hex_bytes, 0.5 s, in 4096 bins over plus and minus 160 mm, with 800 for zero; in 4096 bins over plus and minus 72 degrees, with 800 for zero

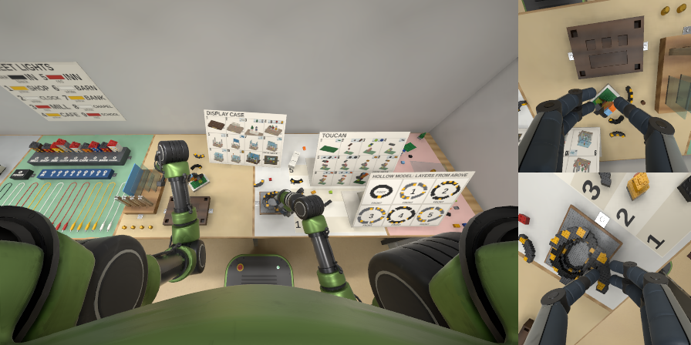R 105 766 269, -6 99 9, 65 11 -75, 13, tips 0 -15 146, 12 15 147, -12 14 147. L -341 664 353, 0 100 -1, -98 1 21, 25, tips 0 22 146, 12 -20 147, -12 -21 147. Base. Head 0 59. Camera 854, 0 86 51, 100 0 0

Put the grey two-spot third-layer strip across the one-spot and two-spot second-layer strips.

86379288D7967F4831FFF8008008008008008008008008008068007FE800800800CC8800800800800800800800800800800800800800800
